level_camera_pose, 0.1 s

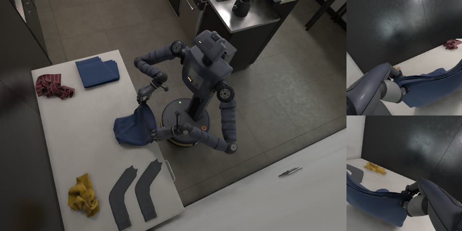R -66 1246 650, -19 87 -45, -85 -37 -36, 0, tips 17 49 121, 24 60 126, 5 57 125, -13 52 122, -27 54 109. L 20 1246 444, -46 87 18, 85 38 36, 0, tips 17 -44 122, 22 -58 126, 4 -58 125, -13 -53 122, -27 -54 109. Base. Camera 2252, 10 90 42, 99 -11 0
R484811412481587455415463464000t500500500i500500500m500500500r500500500l500500500 L505811361454587518585538536000t500500500i500500500m500500500r500500500l500500500 B500500500

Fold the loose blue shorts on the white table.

R482809412478586454416460464000t504530481i495475489m500488494l500501500 L503809360452586517584540536000t504466479i498525488m501510495
